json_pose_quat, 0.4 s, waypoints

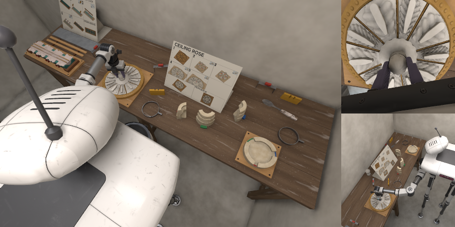R 612 481 77, 0 0 -100, 44 -90 0, 35. Base. Camera 167 -247 965, 36 29 -89, 50 -86 -7
{"arm": {"position": [0.612, 0.481, 0.077], "rotation": [0.001, 0.974, 0.228, -0.001], "gripper": 0.035}, "base": [0.000, 0.000, 0.000]}

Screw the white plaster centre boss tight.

{"arm": {"position": [0.614, 0.481, 0.077], "rotation": [0.000, 0.975, -0.222, -0.002], "gripper": 0.000}}
